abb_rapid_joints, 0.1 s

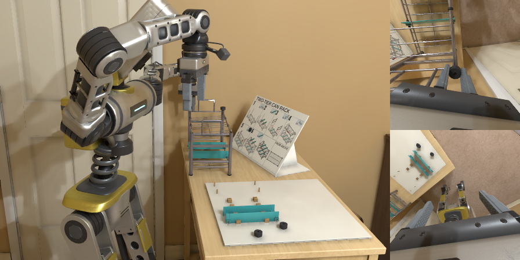R joints 147 30 -105 100 -40 98 -114, 326 -102 476, 0 0 -100, 0 -100 0, 110. L joints 85 115 -89 44 -85 89 -158, 18 780 207, 0 0 -100, -100 -5 0, 25. Torso joints 457. Base. Camera 656 -1126 742, -29 91 -31, 95 31 1
T_ROB_R: MoveAbsJ [146.6,30.4,-105.1,99.9,-40.3,97.8,-113.6], vmax, fine, tool0;
T_ROB_R: g_MoveTo 110.0;
T_ROB_L: MoveAbsJ [84.8,114.9,-89.4,43.8,-85.4,88.6,-158.3], vmax, fine, tool0;
T_ROB_L: g_MoveTo 25.5;
Set_torso [457.1];
Set_base [0.0,0.0,0.0];

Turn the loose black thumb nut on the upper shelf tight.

T_ROB_R: MoveAbsJ [146.6,30.5,-105.1,100.0,-40.4,97.8,-113.6], vmax, fine, tool0;
T_ROB_L: MoveAbsJ [84.5,115.3,-89.0,44.7,-85.4,88.7,-156.9], vmax, fine, tool0;
T_ROB_L: g_MoveTo 36.5;
Set_base [-0.1,0.1,0.0];
